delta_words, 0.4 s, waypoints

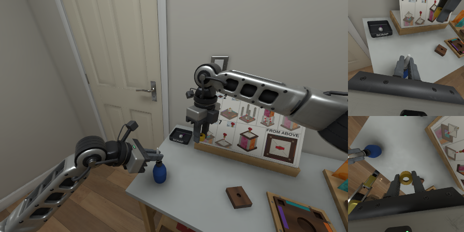R 94 255 334, 0 100 0, 78 -1 63, 30. L -58 320 310, 68 55 48, 58 0 -82, 12. Base. Camera 456, 0 46 89, 100 0 0

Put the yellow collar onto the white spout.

R right 0 close 30 L down 14 away 1 close 11 B500500500
